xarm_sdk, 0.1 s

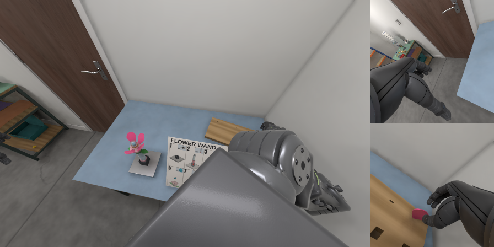R 88 -727 93, 9 -24 -97, 35 -90 26, 22, tips 12 22 104, 20 57 105, 6 57 105, -8 34 55, -18 33 50. L 575 197 425, 0 0 -100, -100 0 0, 81, tips 13 10 103, 18 -89 104, 3 -90 105, -11 -90 102, -24 -88 86. Base. Head -44 51. Camera 106 -54 741, 45 -44 -78, -70 -72 0
right.set_servo_cartesian([88.4, -727.2, 93.0, 165.1, 0.0, 21.2])
right.set_gripper_position(233)
right.move_thumb(12.3, 22.2, 104.3)
right.move_index(19.7, 56.7, 105.1)
right.move_middle(5.5, 57.1, 105.5)
right.move_ring(-8.2, 34.1, 55.2)
right.move_little(-17.6, 33.1, 49.5)
left.set_servo_cartesian([574.9, 196.6, 425.1, 179.8, 0.1, -90.0])
left.set_gripper_position(850)
left.move_thumb(12.7, 10.4, 103.3)
left.move_index(17.7, -89.1, 104.2)
left.move_middle(3.4, -89.6, 105.2)
left.move_ring(-10.5, -90.1, 102.1)
left.move_little(-23.7, -87.9, 85.7)
base.move(0.0, 0.0, 0.0)
head.move(-44.3, 51.4)

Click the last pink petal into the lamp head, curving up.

right.set_servo_cartesian([88.6, -728.5, 86.3, 165.1, 0.0, 21.2])
right.set_gripper_position(230)
right.move_thumb(12.4, 21.6, 105.1)
right.move_ring(-8.3, 34.1, 54.4)
right.move_little(-18.0, 32.7, 49.2)
left.set_servo_cartesian([574.8, 196.6, 425.2, 179.9, 0.1, -90.0])
base.move(-0.1, 0.0, 0.0)
